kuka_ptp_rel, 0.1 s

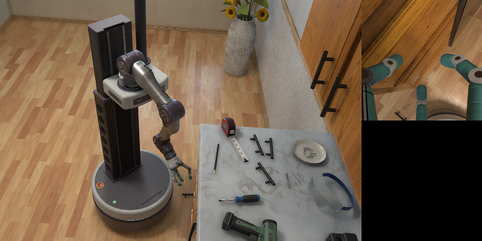R joints -1 103 101 -73 133, 444 9 99, 74 2 -67, -44 -74 -51, 53, tips 0 -33 123, 29 17 123, -29 17 123. Torso joints 676. Camera 1175 -745 1461, -53 51 -68, 66 75 5

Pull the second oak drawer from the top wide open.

PTP_REL {A1 -0.34, A2 0.97, A3 -1.11, A4 -2.00, A5 -1.97}
GRIP(66.0)
SET_thumb({thumb_x 0.0, thumb_y -3.6, thumb_z 0.0})
SET_index({index_x 3.0, index_y 2.2, index_z 0.0})
SET_middle({middle_x -3.0, middle_y 2.2, middle_z 0.0})
